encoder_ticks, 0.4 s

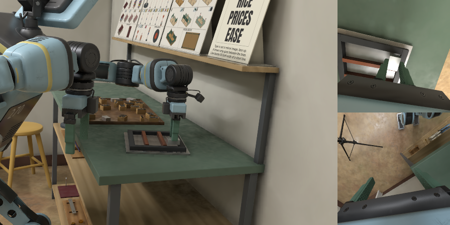R joints 142 71 -92 131 -75 98 -119, 380 -305 118, 0 0 -100, 0 100 0, 110. L joints 119 10 -78 66 82 -99 -114, 612 51 52, 0 0 -100, 19 -98 0, 29. Torso joints 319. Base. Camera 625 -1198 410, -3 98 -22, 100 5 8
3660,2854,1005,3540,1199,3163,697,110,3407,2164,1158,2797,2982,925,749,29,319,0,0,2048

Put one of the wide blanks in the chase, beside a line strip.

3660,2854,1005,3540,1199,3163,697,110,3398,2163,1156,2793,2975,933,747,0,319,0,0,2048
